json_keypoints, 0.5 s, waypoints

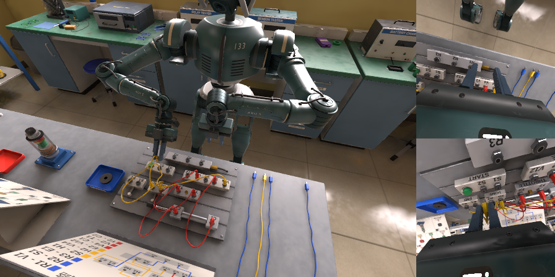R 476 -160 101, 65 -1 -76, 0 100 0, 13. L 378 43 156, -16 -2 -99, -2 100 -2, 36. Base. Camera 860 141 710, -65 -17 -74, -27 96 1
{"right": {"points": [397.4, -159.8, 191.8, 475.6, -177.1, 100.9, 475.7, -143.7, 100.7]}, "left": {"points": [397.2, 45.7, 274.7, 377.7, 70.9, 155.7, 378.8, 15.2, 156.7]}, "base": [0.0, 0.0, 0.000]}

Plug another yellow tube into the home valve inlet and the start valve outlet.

{"right": {"points": [405.4, -158.8, 181.5, 483.7, -168.9, 90.6, 483.7, -148.9, 90.5]}, "left": {"points": [452.1, 167.6, 257.1, 391.4, 192.5, 152.8, 392.9, 136.8, 153.5]}, "base": [0.0, -0.3, 0.000]}
